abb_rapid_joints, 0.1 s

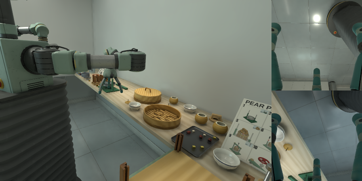R joints 93 59 -89 123 -123 113 108, 403 -275 209, 0 0 -100, -17 99 0, 142, tips 0 -82 147, 71 41 147, -71 41 147. L joints 129 60 -105 120 -105 120 -72, 376 298 351, 0 0 -100, 0 -100 0, 142, tips 0 82 147, 71 -41 147, -71 -41 147. Torso joints 415. Base. Camera -337 -755 490, 89 35 -30, 38 -92 5
T_ROB_R: MoveAbsJ [93.4,58.6,-88.8,123.5,-123.3,113.0,108.1], vmax, fine, tool0;
T_ROB_R: g_MoveTo 142.1;
T_ROB_R: Set_thumb [0.0,-81.8,146.7];
T_ROB_R: Set_index [70.7,40.8,146.7];
T_ROB_R: Set_middle [-70.7,40.8,146.7];
T_ROB_L: MoveAbsJ [128.6,60.3,-105.2,120.0,-105.3,119.5,-71.9], vmax, fine, tool0;
T_ROB_L: g_MoveTo 142.1;
T_ROB_L: Set_thumb [0.0,82.0,146.6];
T_ROB_L: Set_index [71.1,-41.0,146.5];
T_ROB_L: Set_middle [-71.1,-41.1,146.5];
Set_torso [415.2];
Set_base [0.0,0.0,0.0];

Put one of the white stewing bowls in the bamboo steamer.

T_ROB_R: MoveAbsJ [93.5,58.6,-88.8,123.5,-123.3,113.0,108.2], vmax, fine, tool0;
T_ROB_L: MoveAbsJ [128.6,60.3,-105.2,120.0,-105.3,119.5,-72.0], vmax, fine, tool0;
Set_base [27.6,-54.2,3.0];
